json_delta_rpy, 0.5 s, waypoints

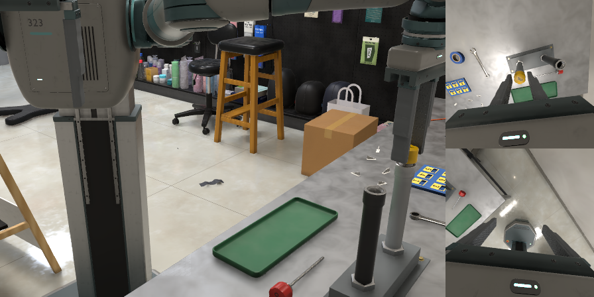R 596 91 326, 0 0 -100, 0 -100 0, 128. L 546 657 224, 0 0 -100, 68 -73 0, 43. Camera 1237 353 506, -93 1 -37, 1 100 0

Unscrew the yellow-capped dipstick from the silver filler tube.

{"right": {"position": {"x": 0.0, "y": -0.1, "z": 0.1}, "rotation": {"roll": 0.1, "pitch": -0.1, "yaw": 0.0}}, "left": {"position": {"x": -0.3, "y": -0.2, "z": 2.5}, "rotation": {"roll": -0.2, "pitch": -0.5, "yaw": -52.3}}}
